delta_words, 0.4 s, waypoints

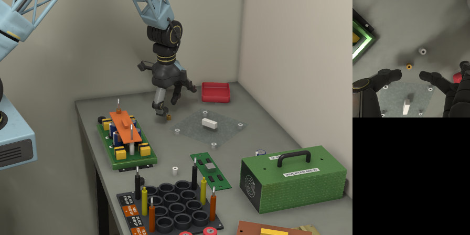R -5 878 1715, 7 99 12, 45 -14 88, 39, tips 0 -34 158, 30 119 161, 0 29 160, -30 120 161. Base. Camera 922, 1 47 88, 100 -2 0

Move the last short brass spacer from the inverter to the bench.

R left 89 up 113 near 55 cw 26 close 2t500502500i500505496m500500499r500506494 B500500500
